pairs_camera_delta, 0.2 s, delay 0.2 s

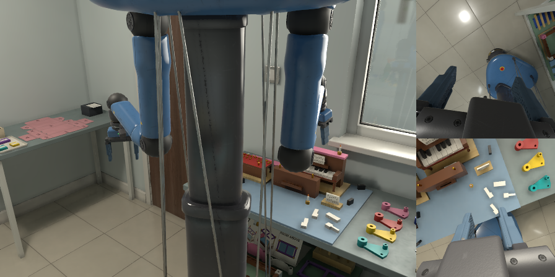R 406 0 1309, 23 83 51, 61 28 -74, 42. L -338 72 1429, 2 93 37, 99 -6 11, 94. Base. Camera 1563, -1 -93 -37

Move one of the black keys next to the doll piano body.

R: position x=+3 y=+1 z=+2 rotation rx=-0.1 ry=-0.1 rz=+0.2 | L: position x=+3 y=-1 z=+1 rotation rx=-0.1 ry=-0.1 rz=+0.2 | base forward=+1 left=-1 turn_left=+0.0
